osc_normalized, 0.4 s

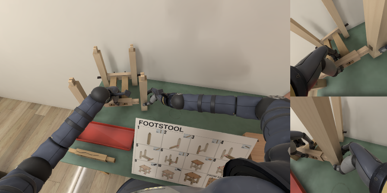R 546 -116 89, 11 69 -71, 99 -16 0, 30, tips 14 23 124, 23 68 125, 5 68 125, -10 42 56, -22 42 51. L 572 26 97, -1 -9 -100, -98 18 0, 18, tips 15 -29 124, 24 -62 125, 6 -62 125, -11 -42 56, -22 -42 51. Base. Head -14 54. Camera 122 -18 718, 58 -14 -80, -24 -97 0

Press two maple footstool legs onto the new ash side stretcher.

[0.016, 0.018, -0.005, 0.032, 0.079, 0.000, 0.69, 0.000, 0.000, 0.000, 0.000, 0.000, 0.000, 0.000, 0.000, 0.000, 0.000, 0.000, 0.000, 0.000, 0.000, 0.000, 0.000, 0.000, 0.000, 0.000, 0.000, 0.000, 0.93, 0.000, 0.000, 0.000, 0.000, 0.000, 0.000, 0.000, 0.000, 0.000, 0.000, 0.000, 0.000, 0.000, 0.000, 0.000, 0.000, 0.000, 0.000, 0.000, 0.000]
